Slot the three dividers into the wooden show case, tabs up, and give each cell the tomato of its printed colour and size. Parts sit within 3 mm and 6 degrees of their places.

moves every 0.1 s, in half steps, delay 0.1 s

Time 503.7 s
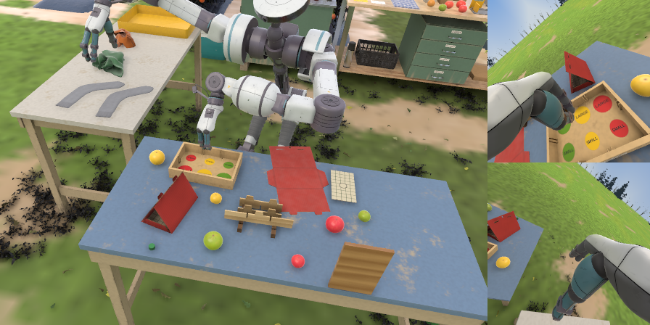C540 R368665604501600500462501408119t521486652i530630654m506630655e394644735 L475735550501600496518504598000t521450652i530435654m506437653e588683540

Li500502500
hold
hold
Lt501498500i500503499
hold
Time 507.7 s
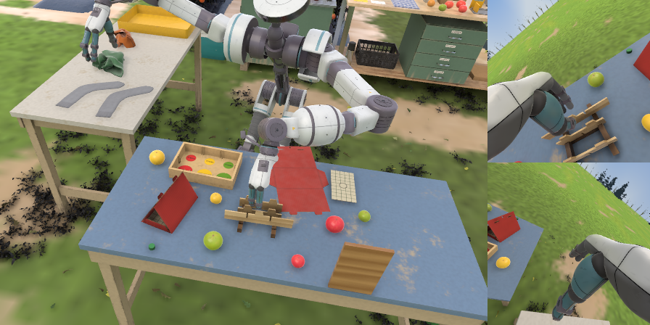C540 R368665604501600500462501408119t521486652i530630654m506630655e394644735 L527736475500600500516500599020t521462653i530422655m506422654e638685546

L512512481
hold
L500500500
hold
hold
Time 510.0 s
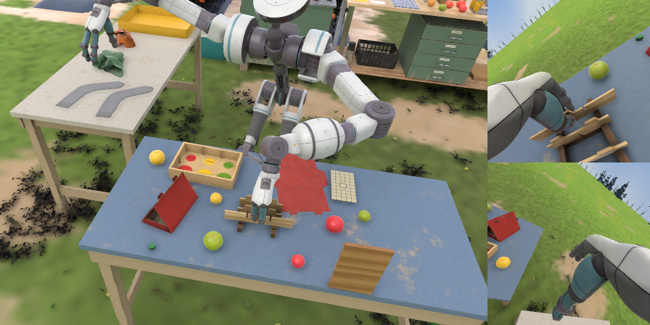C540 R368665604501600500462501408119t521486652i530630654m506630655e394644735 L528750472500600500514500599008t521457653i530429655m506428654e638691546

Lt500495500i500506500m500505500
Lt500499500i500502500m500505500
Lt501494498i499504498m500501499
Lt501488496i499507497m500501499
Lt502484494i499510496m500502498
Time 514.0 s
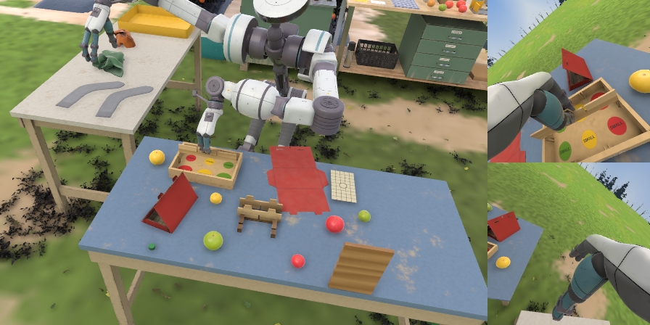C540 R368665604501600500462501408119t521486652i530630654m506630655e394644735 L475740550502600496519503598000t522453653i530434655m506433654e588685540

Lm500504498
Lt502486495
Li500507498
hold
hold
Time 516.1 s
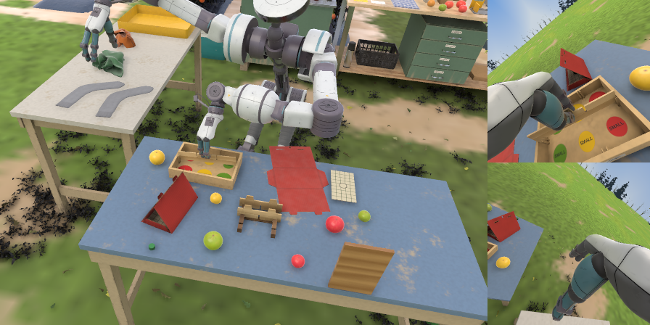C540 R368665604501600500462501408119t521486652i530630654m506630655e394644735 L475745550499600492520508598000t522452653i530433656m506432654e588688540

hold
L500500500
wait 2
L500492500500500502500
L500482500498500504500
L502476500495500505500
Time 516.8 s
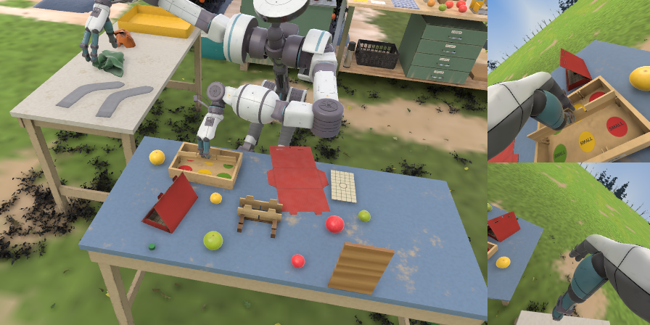C540 R368665604501600500462501408119t521486652i530630654m506630655e394644735 L475745550499600492520509598000t522452653i530433656m506432654e588688540

L502474502495502505500
L504478500495502505500
L504486498
L504494498498500502500
hold
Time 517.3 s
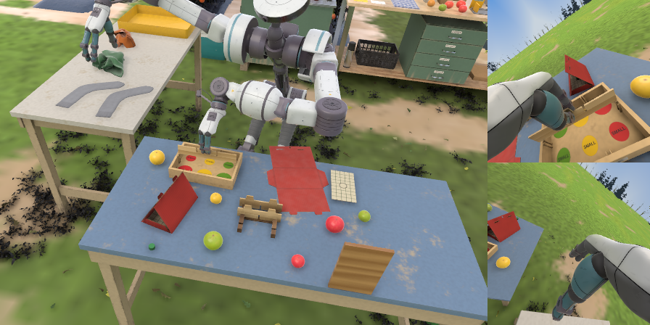C540 R368665604501600500462501408119t521486652i530630654m506630655e394644735 L475739550494599488520513597000t522452653i530433656m506432654e591686540

hold
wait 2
L498500502500502496500
L496500503501502492500
L496502502e488488501
L498506502
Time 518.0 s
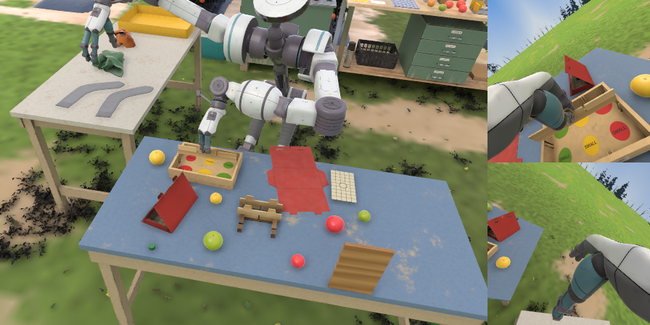C540 R368665604501600500462501408119t521486652i530630654m506630655e394644735 L475739550497599488521513597000t522452653i530433656m506432654e589685540

L500510502
L500512500
L500514500
L498512500
L496510502
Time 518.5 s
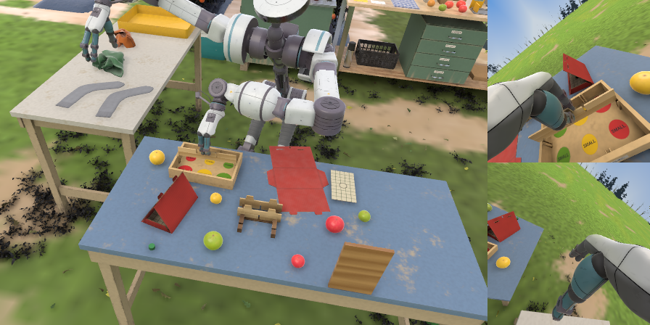C540 R368665604501600500462501408119t521486652i530630654m506630655e394644735 L475742550497599488521513597000t522452653i530433656m506432654e589686540

L496510502
L500514500
L502516498500500502500
L502512498
L502504500500500502500
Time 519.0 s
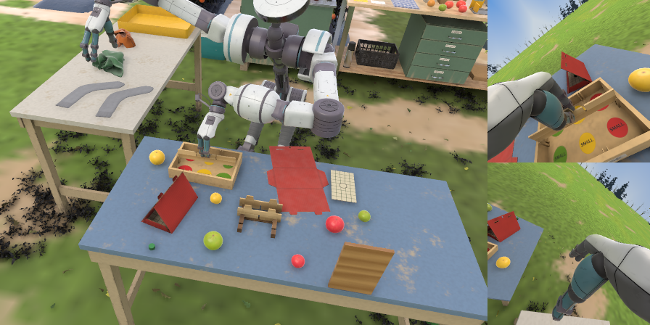C540 R368665604501600500462501408119t521486652i530630654m506630655e394644735 L475745550497599488521513597000t522452653i530433656m506432654e589688540

hold
hold
hold
L502508500500502502500
L504518498502502504500
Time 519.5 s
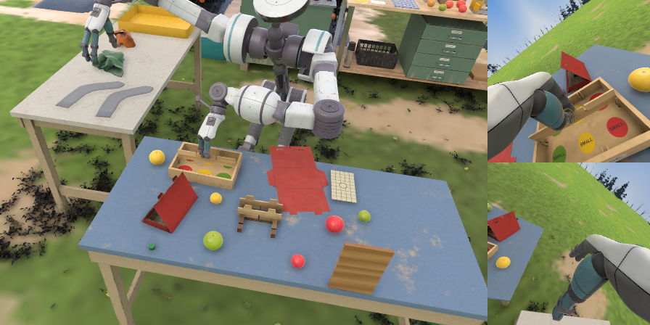C540 R368665604501600500462501408119t521486652i530630654m506630655e394644735 L475746550496599487521513597000t522452653i530433656m506432654e589689540

L504522498e508510501
L500522498e502506500
L500520500
L500520500
L500514500
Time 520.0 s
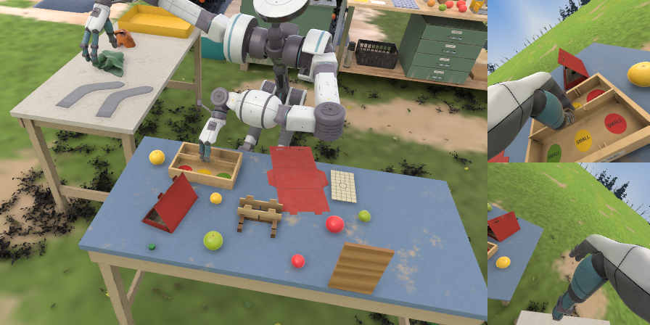C540 R368665604501600500462501408119t521486652i530630654m506630655e394644735 L475752550494599488522513597000t522452653i530432656m506432654e591692540

L500512500
hold
hold
L500500500
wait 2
Lt501493498i500504499m500502499
Lt500499500i500501500m500501500
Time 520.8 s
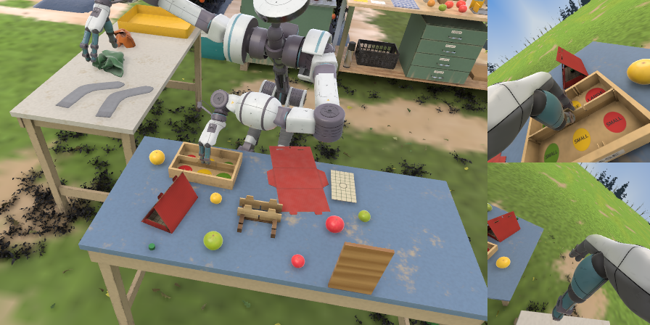C540 R368665604501600500462501408119t521486652i530630654m506630655e394644735 L475754550494599488522513597000t522452653i530432656m506432654e591693540

Lt500501500i500499500m500499500
hold
Lt500500499i500499500m500499500
Lt500501500i500499500m500498500
Lt500505500i500495499m500495500
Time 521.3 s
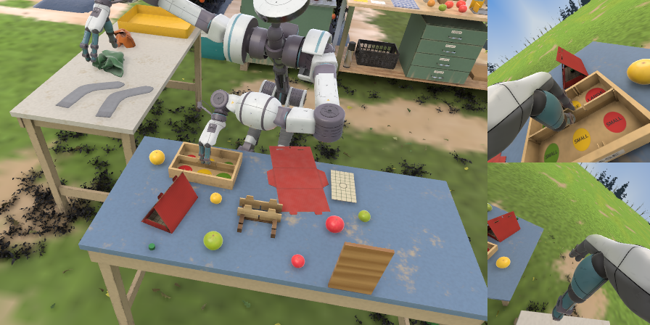C540 R368665604501600500462501408119t521486652i530630654m506630655e394644735 L475754550494599488522513597003t522454653i530431656m506431654e591693540

Lt500507500i500492499m500494500
Li500494499
Lt500502500
hold
Li499500500
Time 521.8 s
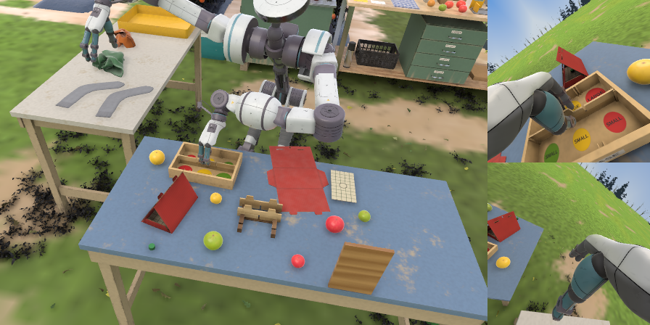C540 R368665604501600500462501408119t521486652i530630654m506630655e394644735 L475754550494599488522513597016t522460653i530424655m506424654e591693540

hold
hold
hold
hold
hold
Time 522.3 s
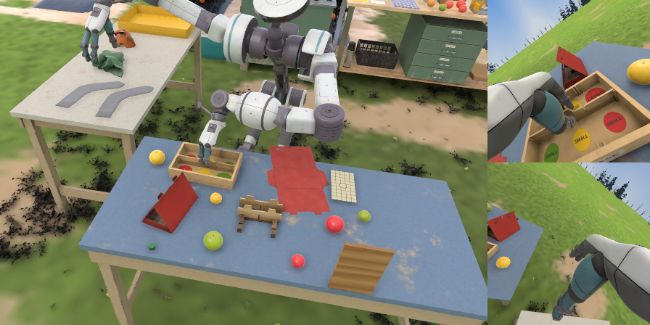C540 R368665604501600500462501408119t521486652i530630654m506630655e394644735 L475754550494599488522513597016t522460653i529424655m506424654e591693540

L500498500
hold
hold
L500478500t500502500i500498500m500497500
L502454498e502470498
L509430491m500498500e510456497
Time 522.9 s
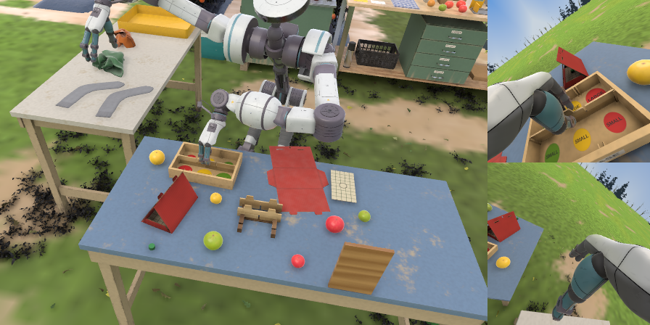C540 R368665604501600500462501408119t521486652i530630654m506630655e394644735 L475752550494599488522513597017t522460653i529423655m506424654e591693540

L519418480e527452497
L539434458502498498500e551462498
L558456439e579474499
L569482426504498498500e590488503
L572490422504498498500e590494507
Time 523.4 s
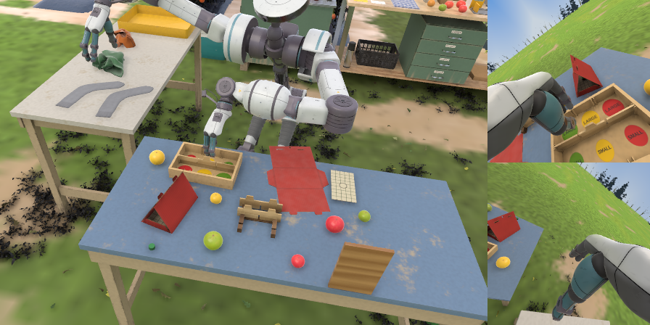C540 R368665604501600500462501408119t521486652i530630654m506630655e394645735 L483735541495599489521512597020t522462653i530422655m506422654e602682539

L572496422504498498500e587498511
L572496424504498498500e581498514
L572496424504498498500e579496516
L572498424504498498500e572498517
L572498422504496498500e564498518
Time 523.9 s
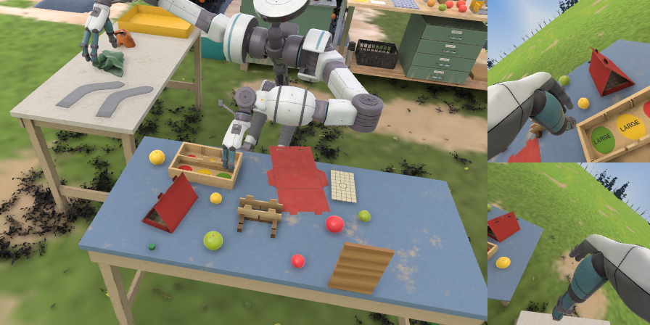C540 R368665604501600500462501408119t521486652i530630654m506630655e394645735 L504733519496600493519507598020t522462653i530422655m506422654e629681543

L572496422504496498500e562498520
L574498424504498497500e558498519
L572502424504498497500e554502519
L570510424e548506518
L570516424502498498500e542506517
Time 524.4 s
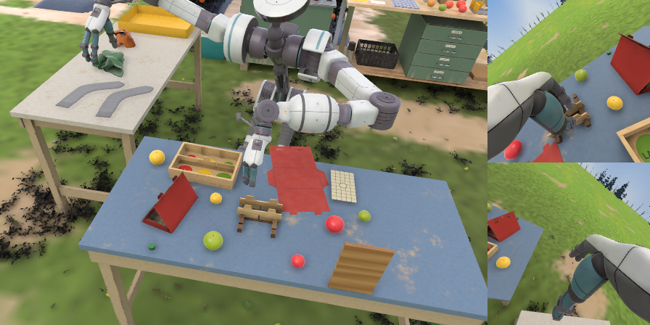C540 R368665604501600500462501408119t521486652i530630654m506630655e394645735 L522733500499600498517502598020t522462653i530422655m506422654e641681547

L569526430502498498500e538510517
L560526435502498500500e531510514
L548528449e523512511
L535522464e515510508
L518510482
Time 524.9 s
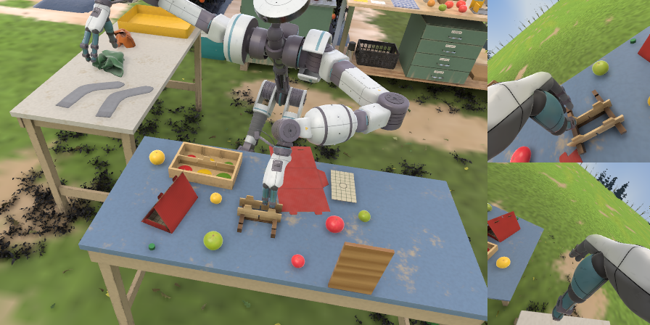C540 R368665604501600500462501408119t521486652i530630654m506630655e394645735 L538739482500600500516500599020t522462653i530422655m506422654e651684551

hold
L498502502
hold
hold
hold
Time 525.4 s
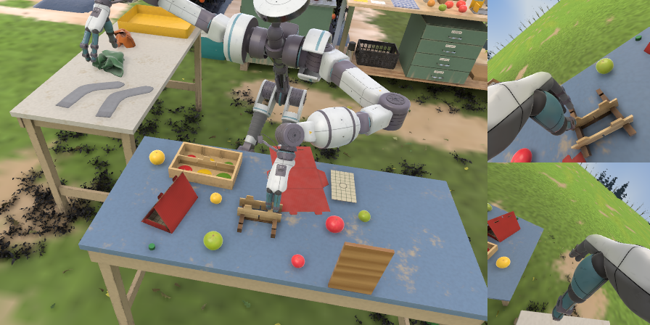C540 R368665604501600500462501408119t521486652i530630654m506630655e394644735 L541741480500600500516500599020t522462653i530422655m506422654e652684551

L500516500
L500534500
L498548498
L498548498
L500544500e494510497
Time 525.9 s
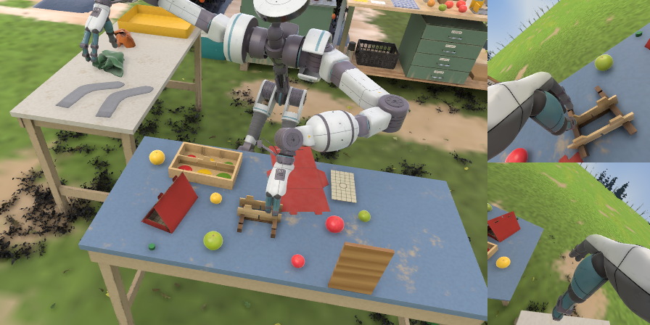C540 R368665604501600500462501408119t521486652i530630654m506630655e394644735 L541747479500600500516500599020t522462653i530422655m506422654e652687551

L500532500e494506497
L500516500500500500500
hold
hold
hold
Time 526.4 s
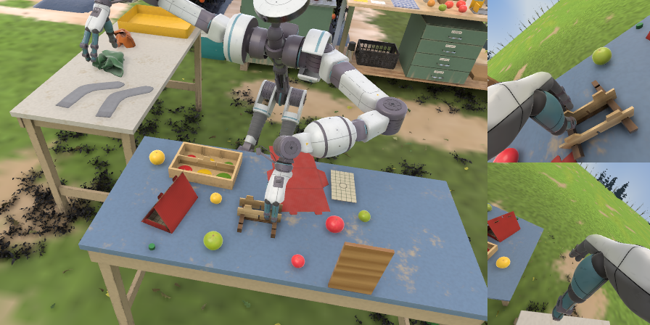C540 R368665604501600500462501408119t521486652i530630654m506630655e394644735 L541754479500600500516500599020t522462653i530422655m506422654e651689551

hold
Lt500497500i500504500m500503500
Lt500495500i500506500m500505500
Li500506500m500505500
Lt500496500i500506500m500505500
Lt500496500i500506500m500505500
Lt500496500i500506500m500505500
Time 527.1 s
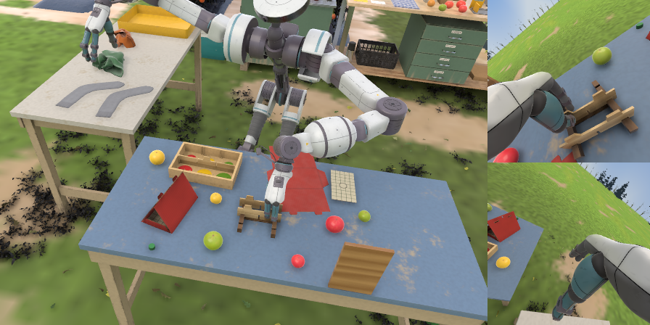C540 R368665604501600500462501408119t521486652i530630654m506630655e394644735 L541754479500600500516500599008t522456653i529429655m506428655e651689551

Lt500496500i500505500m500505500
Lt499500500i500502499m500502500
Lt500495498i500505498m500501499
Lt501489496i500507497m500502498
Lt502485495i500509496m500503498
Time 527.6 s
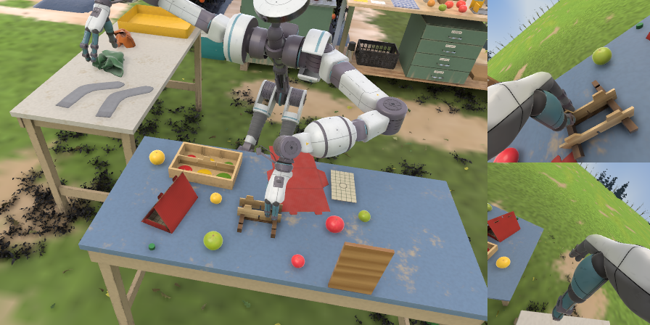C540 R368665604501600500462501408119t521486652i530630654m506630655e394644735 L541754479500600500516500599001t522454653i530434655m506432654e651689551

hold
L500492500t501487496i499510497
L500476500i499510497
L500458500
L500446502
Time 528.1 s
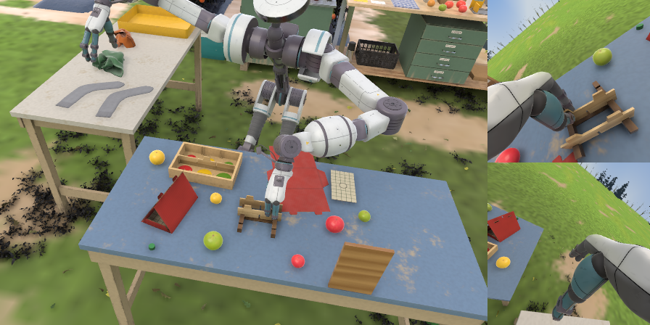C540 R368665604501600500462501408119t521486652i530630654m506630655e394644735 L541751479500600500516500599000t522453653i529434655m506433654e651688551

L491430507500504500500
L478416515500508500500e491462495
L458424531500518498500e485462492
L436448549500528500500e481478492
L424474559500536500500e475494489
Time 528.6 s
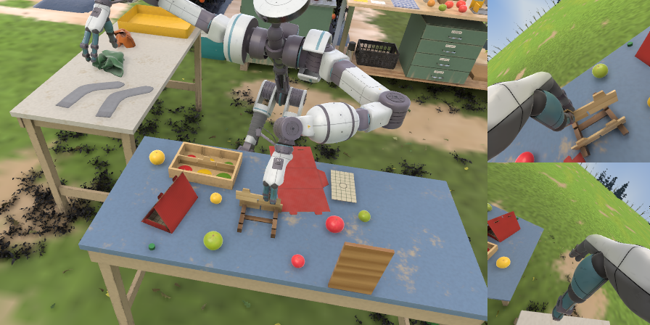C540 R368665604501600500462501408119t521486652i530630654m506630655e394644735 L534732484500600499525500597000t521453653i529434655m506433654e649680550

L425484557500538500500e475492489
L431494556500538500500
L435490551500538502500
L440494549500540502500
L442494547500540502500e477500491
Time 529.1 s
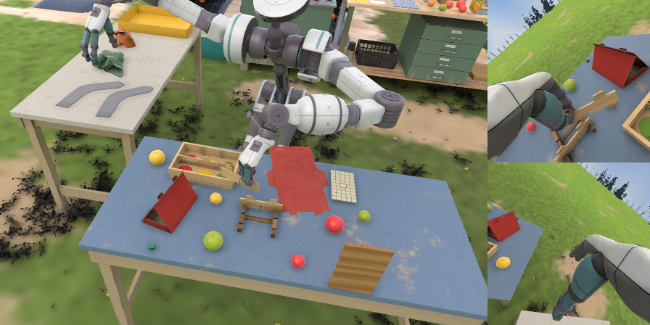C540 R368665604501600500462501408119t521486652i530630654m506630655e394644735 L515729499500600498557501582000t521453653i529434655m506433654e642680547

L442494545500538502500e477496491
L442492545500538502500e475498491
L444492546500540502500e473502491
L444494544500540502500e471502490
L444496544500538502500
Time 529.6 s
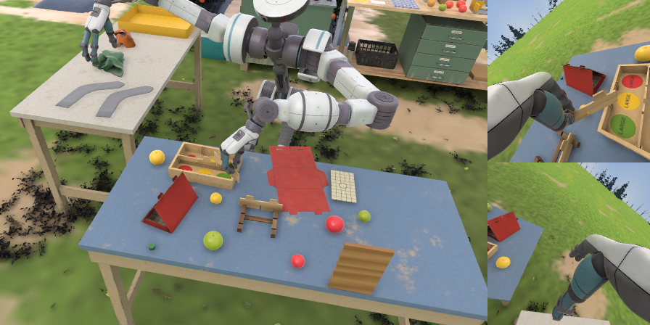C540 R368665604501600500462501408119t521486652i530630654m506630655e394644735 L501727511499600497581502559000t521453653i529434655m506433654e636680545

L442494543500538502500
L442494545500538500500
L440494547500538500500
L438494549500538502500e449502488
L435494551500540502500e443502489
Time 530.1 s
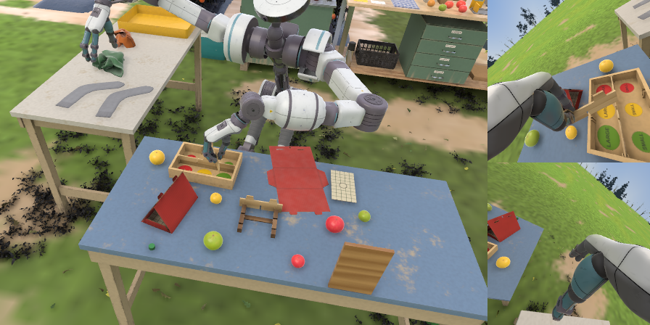C540 R368665604501600501462501408119t521486652i530630654m506630655e394644735 L486725523498600497596503526000t521453653i529434655m506433654e625681542

L431494554500540500500e435506490
L424500559500538500500e425510491
L431524556500534500500e432524492
L449552542500530502500e448538496
L471564523500520502500
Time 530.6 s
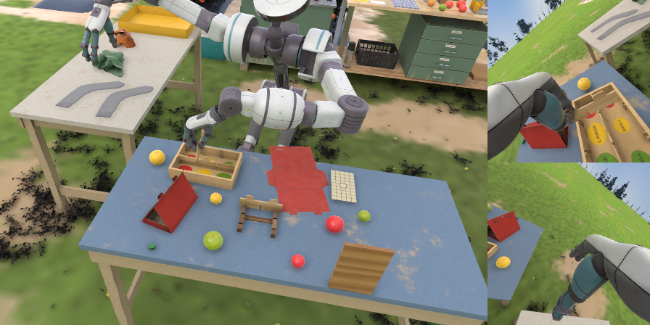C540 R368666604501600501462501408119t521486652i530630654m506630655e394645735 L465728539496600497599503488000t521453653i529434655m506432654e604686539

L489552509
L500536502
L500514500500500500500
L500504500
hold
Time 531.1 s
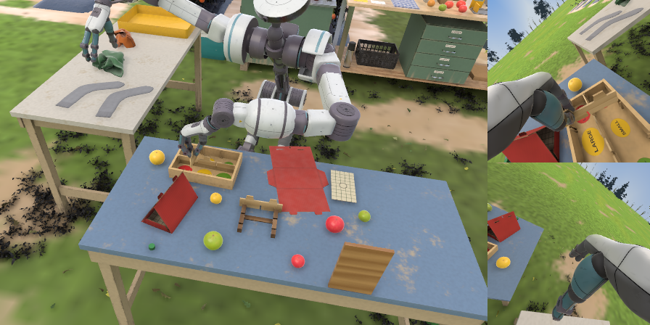C540 R368665604501600500462501408119t521486652i530630654m506630655e394644735 L463738541495600497598504482000t521453653i529434655m506432654e603691540

hold
Lt503487496i500509497
hold
hold
hold
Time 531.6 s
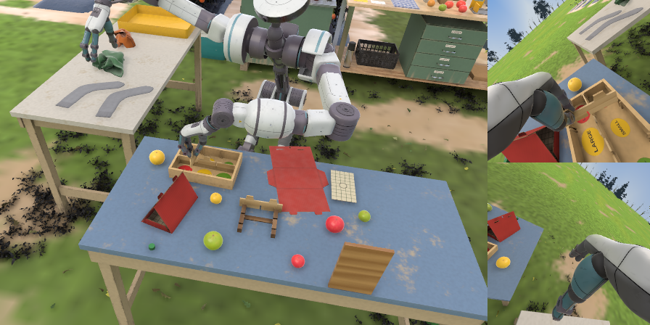C540 R368665604501600500462501408119t521486652i530630654m506630655e394644735 L463738541496600497598504482000t522453653i530434655m506433654e603691540

Lt502487496
Lt501487496i499507497
hold
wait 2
L502500502502500502500
L502502502503500506500
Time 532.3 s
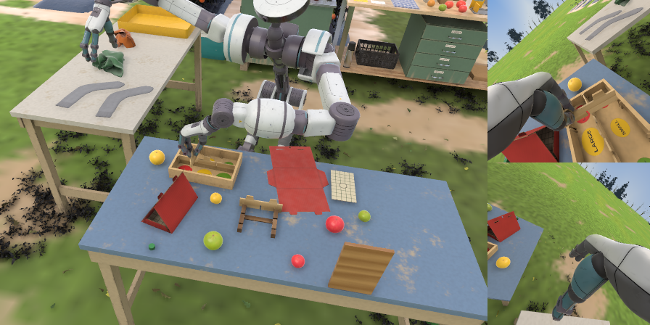C540 R368665604501600500462501408119t521486652i530630654m506630655e394644735 L463738541496600497598504482000t522452653i529433655m506432654e603691540

L502502502505500507500
L502502502503500506500
L500504502502500504500
L500508502
L500510500
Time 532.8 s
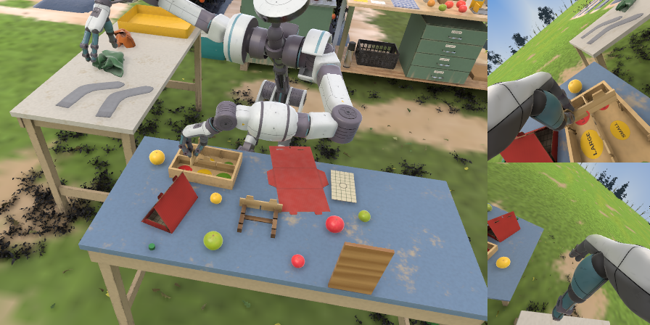C540 R368665604501600500462501408119t521486652i530630654m506630655e394644735 L463739542491600500598509482000t522452653i529433655m506432654e605694540

L500512500
L500514502
L500512504
L500510504
L500510502
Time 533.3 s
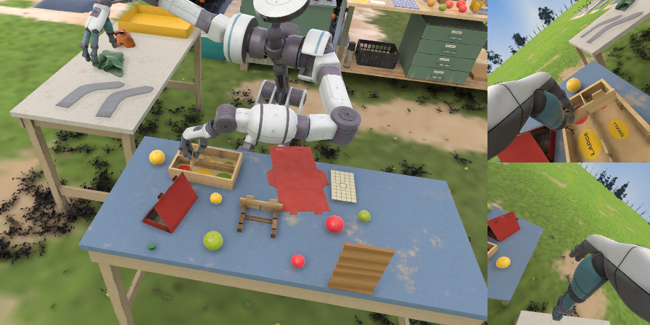C540 R368665604501600500462501408119t521486652i530630654m506630655e394644735 L463742542491600500598509482000t521452653i529433655m506432654e605696540

L500514498502500500500e500502500
L500518496504500498500
L500512496
hold
hold
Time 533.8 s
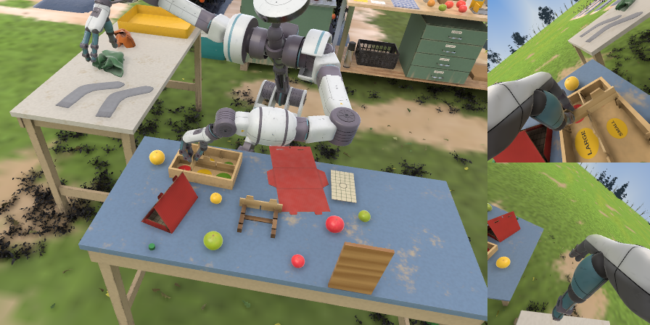C540 R368665604501600500462501408119t521486652i530630654m506630655e394644735 L463745542491600502598509482000t521452653i529433655m506432654e605697540

hold
hold
L500502500
hold
hold
L500490502496500502500
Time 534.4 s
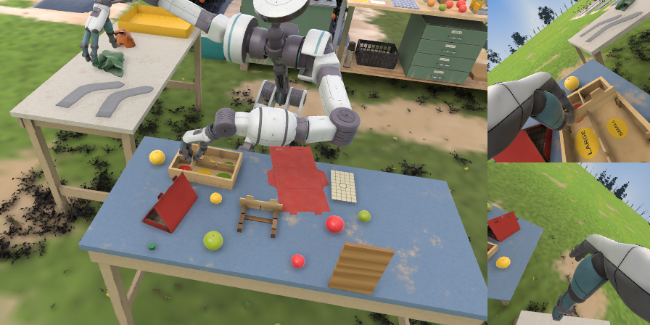C540 R368665604501600500462501408119t521486652i530630654m506630655e394644735 L463745542491600502598509482000t521452653i529433655m505432654e605697540

L500482502492500503500
L500476502487502505500
L502476502487502505500
L502476502488500503500
L500482502492500503500
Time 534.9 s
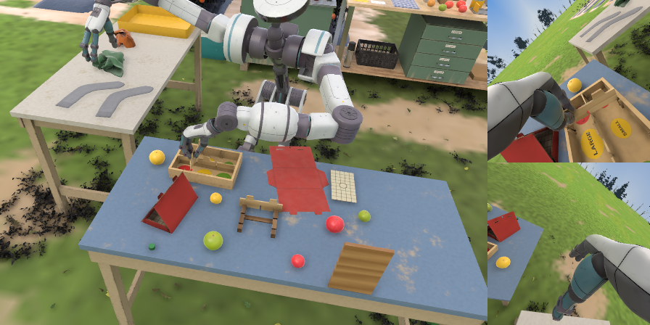C540 R368665604501600500462501408119t521486652i530630654m506630655e394644735 L463740542488599493598510480000t521452653i529433655m506432654e607694540

L500490500496500502500
hold
hold
hold
hold
L498502500504502500500
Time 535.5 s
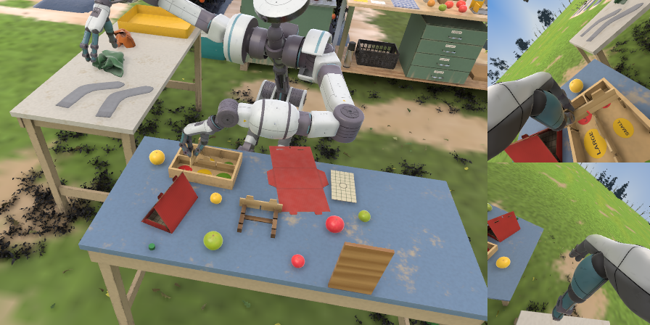C540 R368665604501600500462501408119t521486652i530630654m506630655e394644735 L463738542488599490597510480000t521452653i529433655m506432654e607693540

L498502500506502499500
L498504500508502497500
L498504498508502499500
L498506498
L500506500e498496500
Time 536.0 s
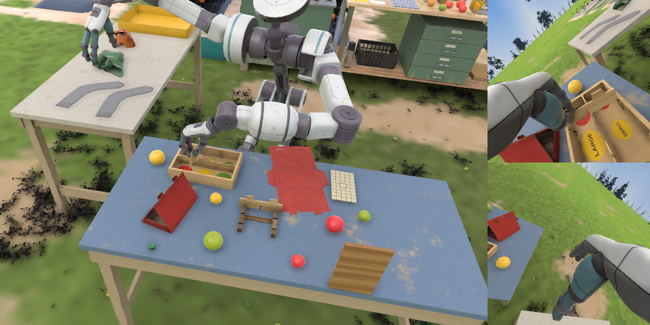C540 R368665604501600500462501408119t521486652i530630654m506630655e394644735 L463739542488599496597511479000t521452653i529433655m506432654e606694540

L500510500
L500512500
L500516502
L500512502
L502510502
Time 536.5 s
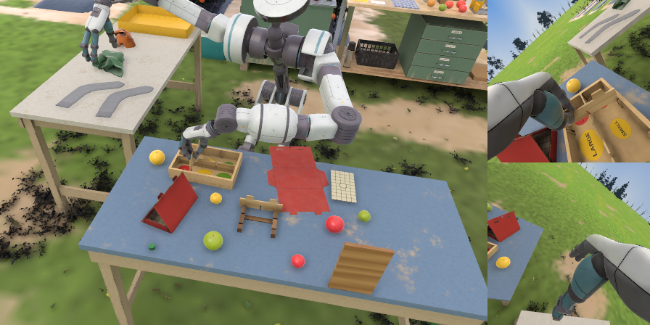C540 R368665604501600500462501408119t521486652i530630654m506630655e394644735 L463742543488599496597511479000t521452653i529433655m506432654e606695540

L502510502
L500514500502500498500
L498518498504500498500
L498516496504500498500
hold
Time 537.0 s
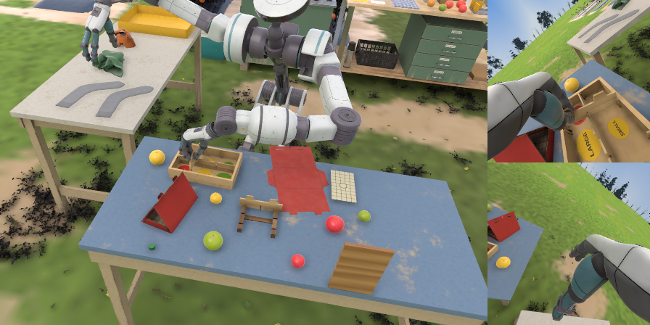C540 R368665604501600500462500408119t521486652i530630654m506630655e394644735 L463745543489599498597511479000t522452653i529433655m506432654e606697540

hold
hold
hold
L498500496504500500500
L499490494506500499500
L499482494510498499500
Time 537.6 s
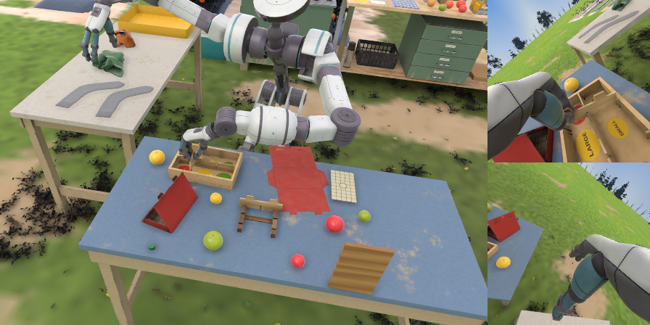C540 R368665604501600500462501408119t521486652i530630654m506630655e394644735 L463744543489599499597511479000t522452653i529433655m506432654e606697540

L498474496510498499500
L503480494510498499500
L503488492508498501500
L503496494
hold
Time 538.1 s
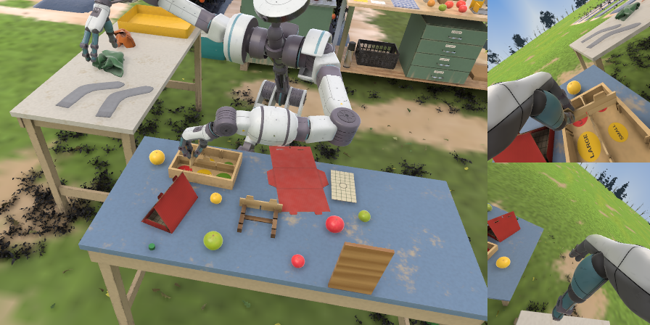C540 R368665604501600500462501408119t521486652i530630654m506630655e394644735 L463740541489599508598512482000t522452653i529433655m505432654e605698540

hold
L500500500
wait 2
L502496500500500498500e500486498
L502492502498500498500
L502496502
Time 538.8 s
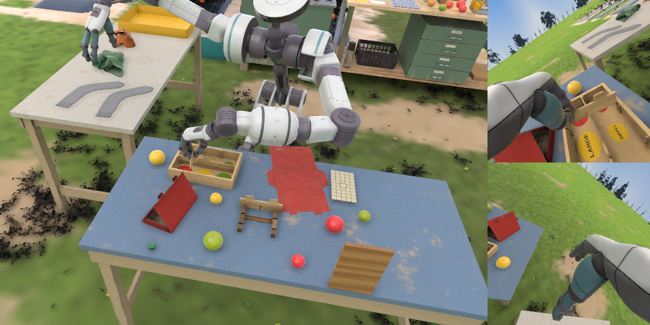C540 R368665604501600500462501408119t521486652i530630654m506630655e394644735 L463739541490599508598511482000t522452653i529433655m505432654e605696540

L500504500
L500510500
L500514500
L500514502
L500512502
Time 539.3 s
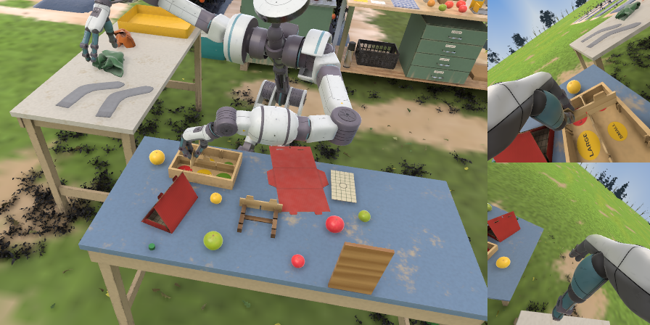C540 R368665604501600500462501408119t521486652i530630654m506630655e394644735 L463741541490599507598511482000t522452653i529433655m505432654e605696540

L502510504
L502510502
L500514500502500498500
L498518496504500498500
L498514496
